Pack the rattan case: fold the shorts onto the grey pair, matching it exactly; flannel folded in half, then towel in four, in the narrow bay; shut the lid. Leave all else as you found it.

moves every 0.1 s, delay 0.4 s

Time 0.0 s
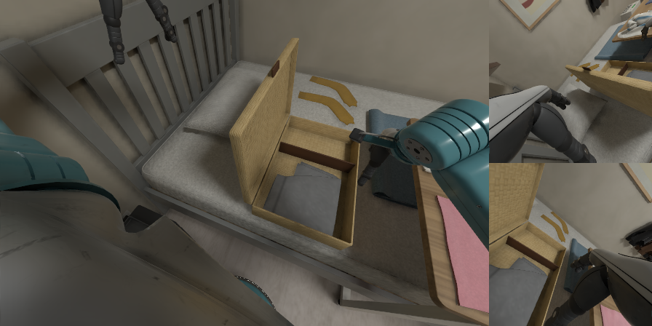C555 R575594311500600500559500581096t515488623i521606624m504606625e598573234 L452541344500600500441500419096t515512623i521394624m504394625e386539305 E536554

hold
E492500
E471498
E441496
E409495
E381493
E361492
E349491
E349491
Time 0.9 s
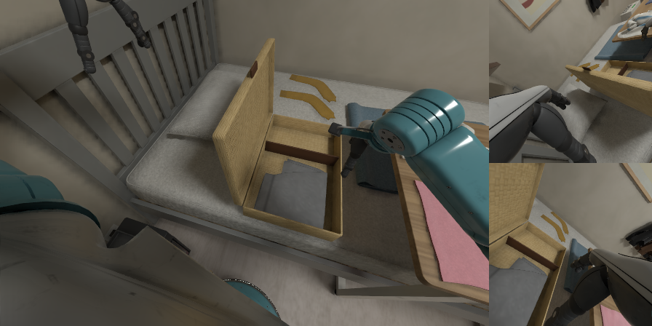C554 R562594322500600500546500589096t515488623i521606624m504606625e596573249 L435541336500600500453500411096t515512623i521394624m504394625e376540287 E528554

E358492
E378493
E406494
E440496
hold
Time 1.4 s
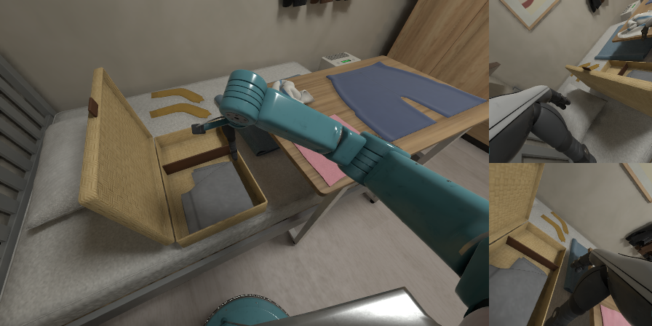C552 R481595339500600500473500596096t515488623i521606624m504606625e556574310 L379542262500600500527500404096t515512623i521394624m504394625e370541185 E484551

hold
hold
hold
hold
hold
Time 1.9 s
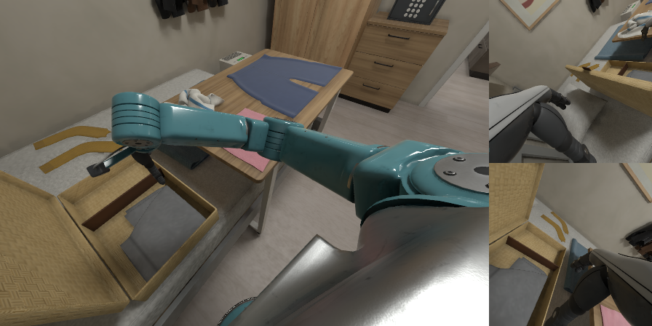C550 R438595322500600500436500577096t515488623i521606624m504606625e518574325 L376543211500600500564500423096t515512623i521394624m504394625e398541137 E460550

hold
B500497501
B501491502
B503484504
B505476505
B506468507
B507461509
B508454511
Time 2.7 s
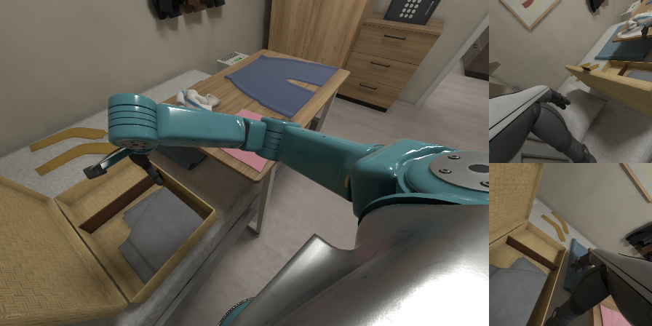C550 R437595322500600500436500577096t515488623i521606624m504606625e518574326 L376543210500600500564500423096t515512623i521394624m504394625e399541137 E460550

B509449512
B509444513
B510440514
B511436514
B512433515
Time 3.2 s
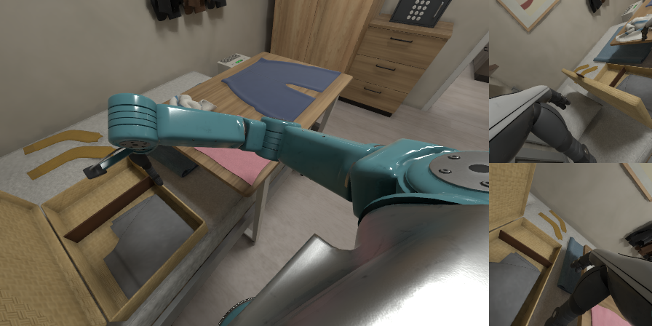C550 R437595322500600500436500577096t515488623i521606624m504606625e518574326 L376543210500600500564500423096t515512623i521394624m504394625e399541137 E460550

B513431516
B513431516
B513431516
B512432516
B512433516
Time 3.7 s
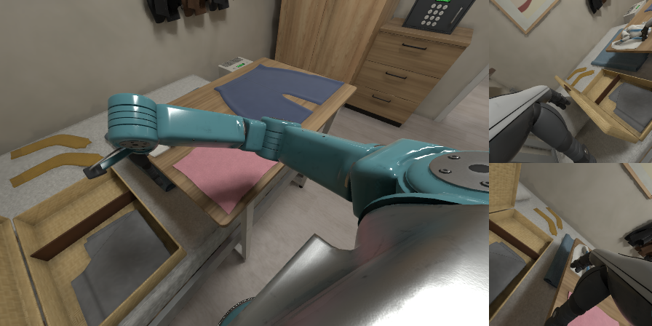C550 R437595322500600500436500577096t515488623i521606624m504606625e518574325 L376543210500600500564500423096t515512623i521394624m504394625e399541136 E460550

B511436515
B511439514
B510444513
B509449512
B508455510
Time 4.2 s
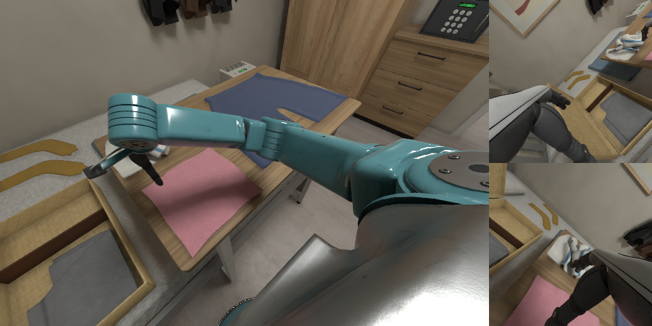C550 R437595322500600500436500577096t515488623i521606624m504606625e517574325 L376543210500600500564500423096t515512623i521394624m504394625e399541136 E460550

B507461509
B505467507
B504475506
B503483504
B502491502
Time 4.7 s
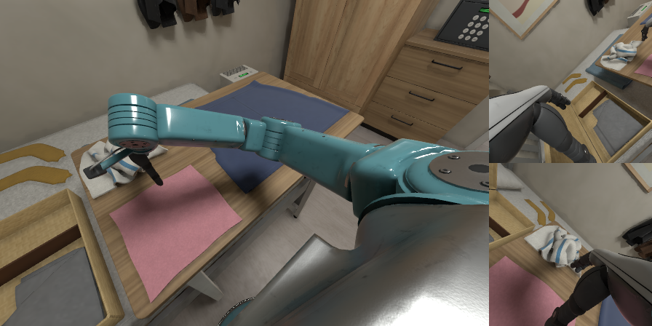C550 R437595322500600500436500577096t515488623i521606624m504606625e517574325 L376543210500600500564500423096t515512623i521394624m504394625e399541136 E460550

B501496498
B502497489
B505494476
B508489462
B511485450
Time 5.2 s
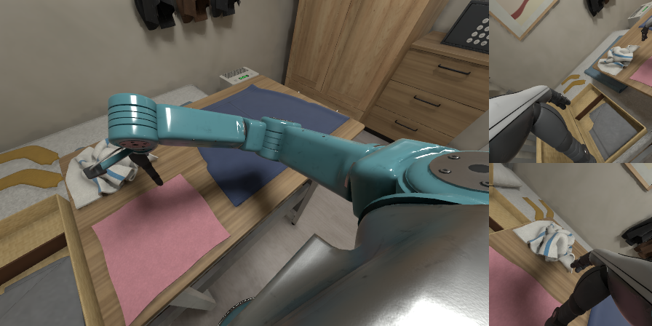C550 R437595322500600500436500577096t515488623i521606624m504606625e518574325 L376543210500600500564500423096t515512623i521394624m504394625e399541136 E460550

B513482441
B514481434
B514479428
B515479426
B515479426
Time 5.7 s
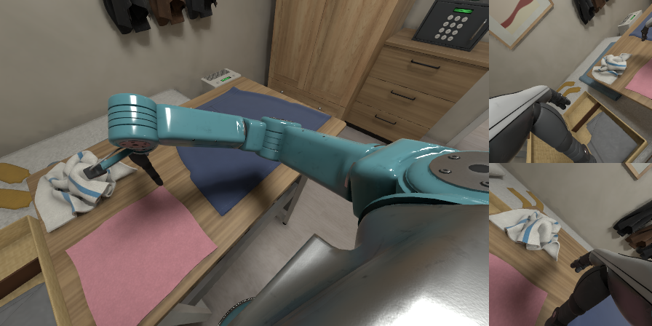C550 R437595322500600500436500577096t515488623i521606624m504606625e518574326 L376543210500600500564500423096t515512623i521394624m504394625e399541136 E460550

B514480429
B513481435
B512484443
B510487453
B508490465
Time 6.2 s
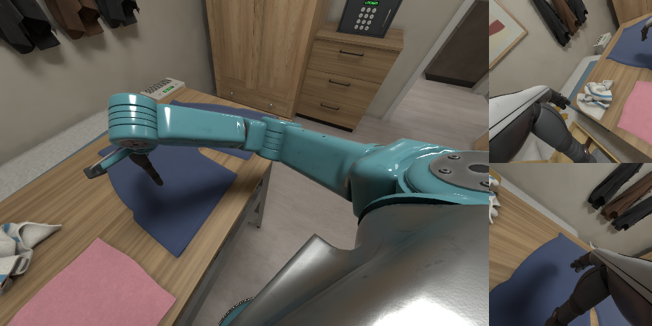C550 R437595322500600500436500577096t515488623i521606624m504606625e518574325 L376543210500600500564500423096t515512623i521394624m504394625e399541136 E460550

B505494478
hold
hold
hold
hold
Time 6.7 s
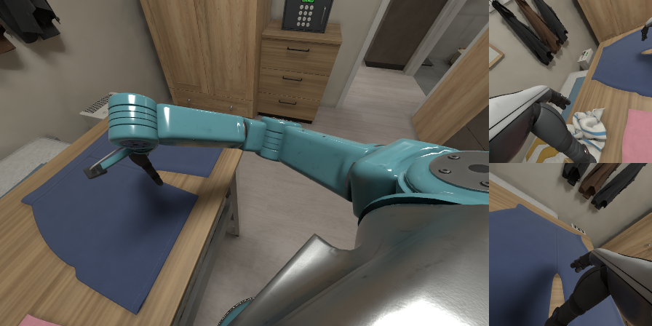C550 R437595322500600500436500577096t515488623i521606624m504606625e518574325 L376543210500600500564500423096t515512623i521394624m504394625e399541136 E460550

hold
E508501
E530501
E562502
E595503
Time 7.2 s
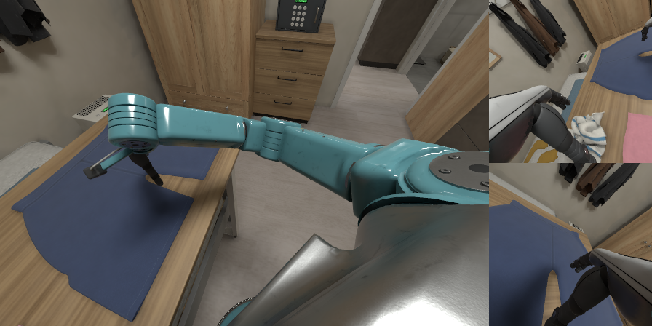C550 R437595322500600500436500577096t515488623i521606624m504606625e518574325 L376543210500600500564500423096t515512623i521394624m504394625e399541136 E460550

E621505
E634505
E632505
E616504
E588503
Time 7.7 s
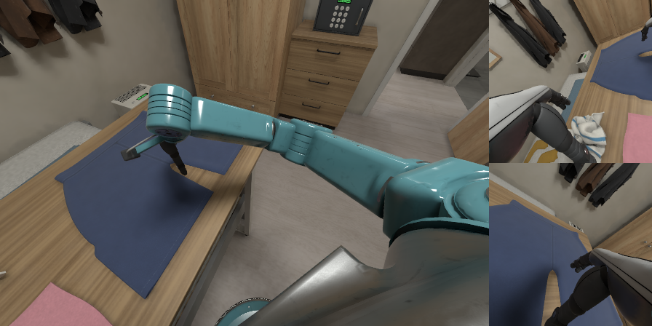C551 R459595333500600500454500589096t515488623i521606624m504606625e538574319 L375543237500600500546500411096t515512623i521394624m504394625e382541160 E472550

E552502
hold
hold
hold
hold
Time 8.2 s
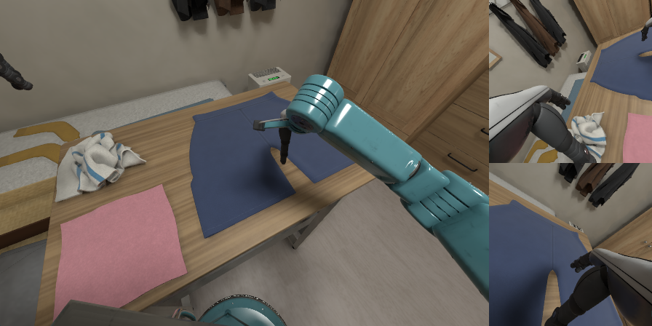C552 R531595336500600500518500598096t515488623i521606624m504606625e585574277 L406542311500600500482500402096t515512623i521394624m504394625e364540246 E510552

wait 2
B501499500
B509494495
B522486488
B534478481
B540474478
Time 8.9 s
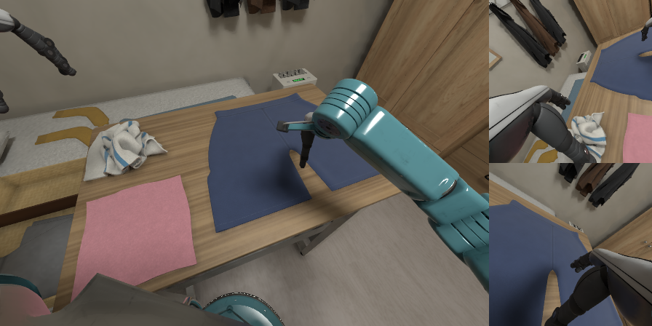C552 R540595333500600500526500597096t515488623i521606624m504606625e589574269 L413542319500600500474500403096t515512623i521394624m504394625e366540258 E515552

B539475479
B532480483
B519488490
hold
hold
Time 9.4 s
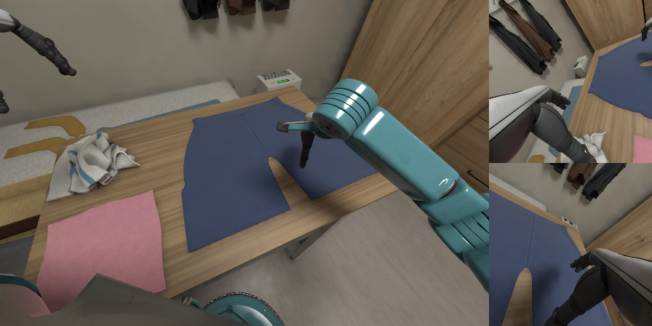C553 R540595333500600500526500597096t515488623i521606624m504606625e586573268 L413542319500600500474500403096t515512623i521394624m504394625e363540255 E515552

hold
hold
hold
hold
hold
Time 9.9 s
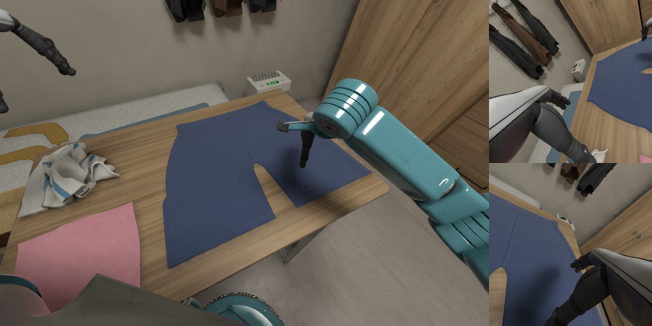C552 R540594333500600500526500597096t515488623i521606624m504606625e590574270 L414542319500600500474500403096t515512623i521394624m504394625e367540258 E515552

hold
R495500497500497500500t500502501i500498501m500498500 L501501503500501500500t500498501i500502501m500502500
R490500493500494500500t500507501i500493501m500492500 L502503507500502500500t500493501i500507501m500508500
R483500489500491500500t500511501i500489501m500488500 L504505511500504501500t500489501i500511501m500512500
R479500486500488500500t500512501i500487500m500488500 L505507514501505501500t500488500i500513500m500512500
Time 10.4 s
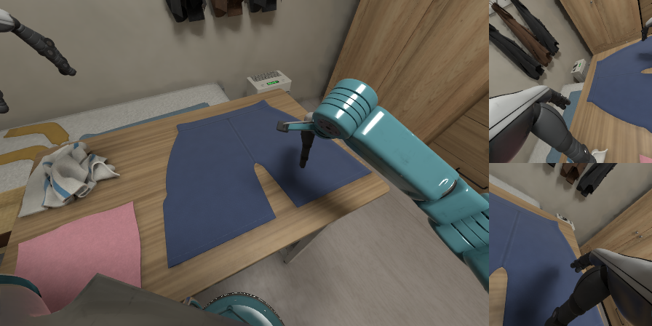C552 R540595333500600500526500597096t515488623i521606624m504606625e589574269 L413542319500600500474500403096t515512623i521394624m504394625e366540258 E515552

R474500483500485500500t500512500i500489500m500488500 L506509518501506500500t500488500i500511500m500512500
R471500481500484500500t500512500i500489500m500488500 L507510520501507500500t500488500i500511500m500512500
R470500480500483500500t500511500i500495500m500488500 L507511520501507501500t500497500i500505500m500508500
R471501480499483500500t500505500i500495500m500495500 L507512519501507501500t500489500i500506500m500502500
R472501481499483500500t500504500i500495500m500496500 L507513519501507501500t500498500i500502500m500502500
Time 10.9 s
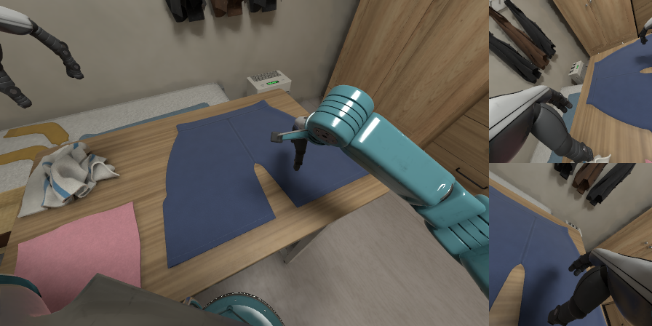C552 R533595328500600500511500599078t515500625i521592625m504594625e588575269 L415544324499600500468500405077t515500624i521408625m504407625e367540259 E515552

R472500481500483501500t500503500i500497500m500499500 L508513520501507501500t500496500i500504500m500504500
R472500481500482501500t501515498i500491499m500494499 L508514520501507501500t500492500i500506500
R473501481500482500500t500501500i500498500m500499500 L508514519501507501500t501477497i500515498m500508499
R474501481500482500500i500501500e493498504 L507515519501507500500t500497500i500502500m500502500
R474500482500483500500i500503500 L507516519501507500500t500506500i500496500m500499500
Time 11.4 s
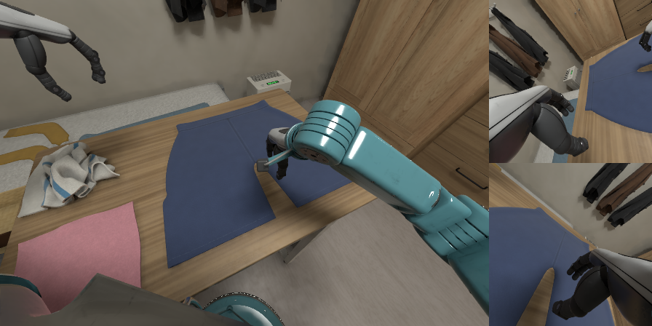C552 R517595318501600500481500598055t515512625i521582625m504581625e585576270 L419550334498600502456500410056t515488624i521417625m504416625e368538264 E515552

R475500482499483500500 L508516519501507501500
R475501483499482501500 L508516518501507501500
R476501483500482501500 L508517518501507501500
R477501483500483500500 L507517518501507501500e506495512
R477500483500483500500e494498502 L508518518501507500500e506492511
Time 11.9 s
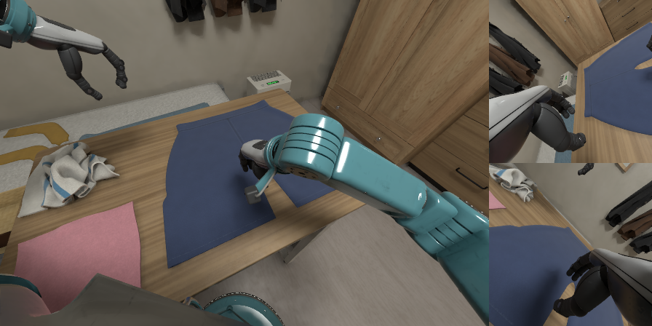C552 R503595308501600501451500587051t515514625i521580625m504580625e581577271 L423558344497600503445501416046t515482624i521422625m504420625e370536269 E515552

R477501484500483500500e489500504 L508517517501507500500
R478502484499483500500e488502505 L507518517501507501500
R478501484499483500500e492501504 L507519518501507501500e509494514
R479501484500483500500e488499504 L508519517501507501500
R480501484500482501500 L508518517501507501500
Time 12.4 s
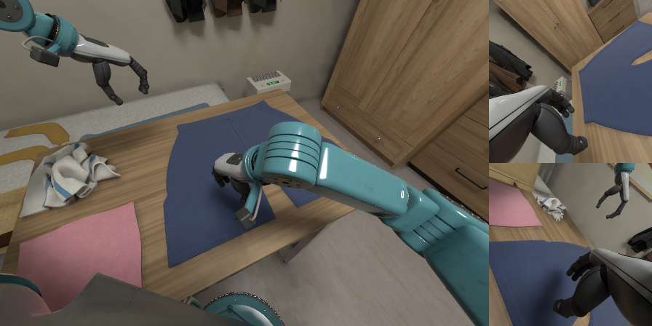C552 R491596299500600500426500567052t515513625i521580625m504580625e576577273 L427568354496600504435501424051t515486624i521420625m504419625e373534276 E515552

R480501485500482501500 L508521517500507501500e511495516
R480501485500483500500 L508520517501507500500e512494517
R481502484500483500500 L508520516501507500500e513495516
R482504485500483500500e489493506 L507521516501506500500e514497517
R482506486500483500500e492487507 L508522516500505500500e516498517
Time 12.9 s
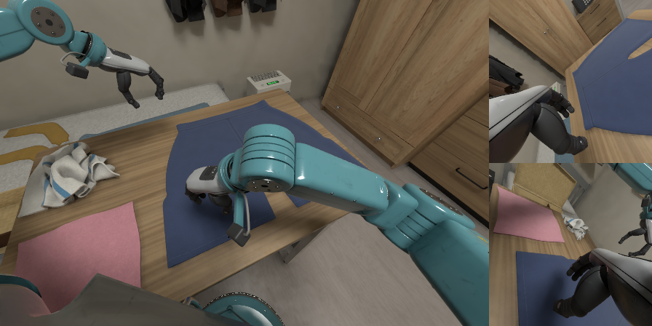C552 R480596291500600500409500541052t515513625i521580625m504580625e569576275 L431577363495600506426500433051t515486624i521420625m504419625e378531283 E515552

R483508486500482500500e492484508 L508523515500505500500e517499518
R484510487499482500500e492486507 L507524515500505500500e518501518
R485511487499483501500e490487506 L507525516501505500500e519502518
R485513487500483501500e489488505 L508526515501505500500e520506518
R485513487500483500500e487488505 L508526514500505500500e520512517
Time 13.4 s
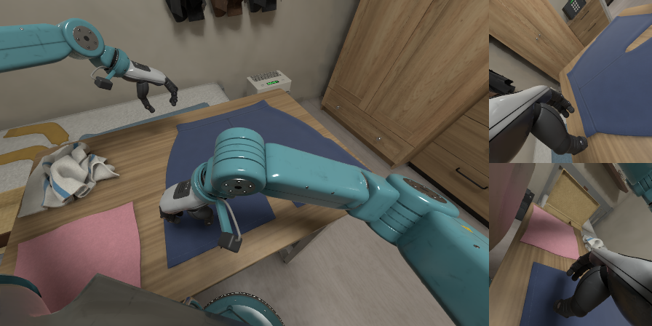C552 R470598283500600501401500511052t515513625i521580625m504580625e563573278 L435588371495600507419500442051t515486624i521420625m504419625e385529292 E515552

R487513489500485500500e486490504 L507524513500505500500
R489511490500487500500e487496501 L506522512500504500500
R492508493500490500500e490501499 L505517509501503500500
R495505495500493500500e493503499 L504511505501502500500
R498503497500496500500e497502500 L501505503e507498504
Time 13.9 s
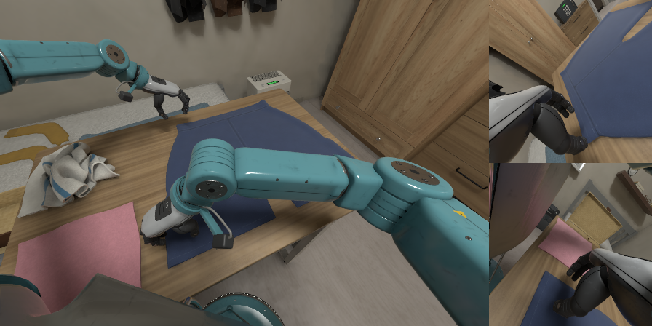C552 R462604276500600500402500480052t515513625i521580625m504580625e557566281 L439601379496600507413500450051t515486624i521420625m504419625e395532301 E515552

Re499501500
R500500500
hold
hold
hold
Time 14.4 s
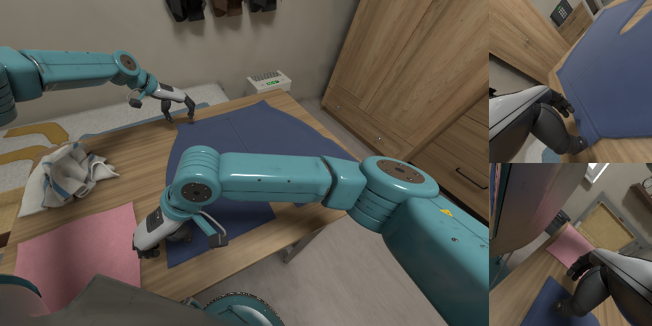C553 R459608273500600500406500466052t515513625i521580625m504580625e552565281 L441608383496600508411500454051t515486624i521420625m504419625e402536306 E515552

L497497499
L492492498499499501500
L485486497499498502500
L479480496500497502500
L473476493499496502500
L468473490499495503500
L464471486498494503500
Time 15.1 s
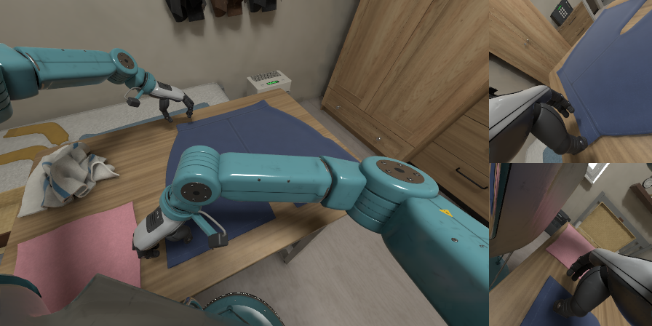C553 R459608273500600500406500466052t515513625i521580625m504580625e552565281 L439606382496600507412500453051t515486624i521420625m504419625e401535305 E515552

L462471482498493502500
L460472478497492502500
L461474474497491501500
L464477472497491501500
L467482470497490500500
